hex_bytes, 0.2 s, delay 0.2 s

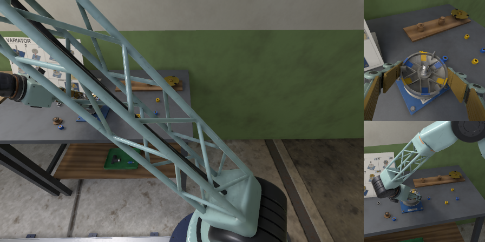R -456 513 609, 43 70 57, 80 0 -60, 110. Base. Camera 607, 0 74 68, 100 0 0

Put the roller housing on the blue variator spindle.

7FF7FA80B800800800704800800800
